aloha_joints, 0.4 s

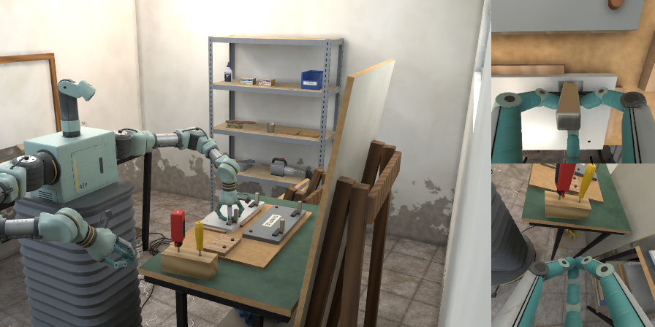R joints 80 72 -85 115 -80 55 -139, 455 -222 181, 23 71 -67, 92 -38 -9, 0, tips 0 -5 145, 5 7 148, -8 5 149. L joints 79 71 -97 102 -123 87 -52, 432 434 35, 2 0 -100, 53 -85 2, 29, tips 0 22 127, 20 -14 127, -18 -10 131. Torso joints 403. Base. Camera 1344 -1160 859, -44 85 -29, 88 47 1
[1.387, 1.242, -1.687, 1.773, -2.141, 1.516, -0.900, 0.20, 0.000, 0.022, 0.127, 0.020, -0.014, 0.127, -0.018, -0.010, 0.131, 1.400, 1.257, -1.485, 2.015, -1.396, 0.961, -2.424, 0.00, 0.000, -0.005, 0.145, 0.005, 0.007, 0.148, -0.008, 0.005, 0.149, 0.403, 0.000, 0.000, 0.000]

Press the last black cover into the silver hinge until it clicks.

[1.405, 1.245, -1.693, 1.778, -2.139, 1.560, -0.919, 0.20, 0.000, 0.023, 0.131, 0.020, -0.011, 0.131, -0.018, -0.010, 0.130, 1.402, 1.260, -1.484, 2.019, -1.396, 0.962, -2.423, 0.00, 0.000, -0.005, 0.145, 0.001, 0.003, 0.145, 0.000, 0.003, 0.145, 0.403, 0.000, 0.000, 0.000]
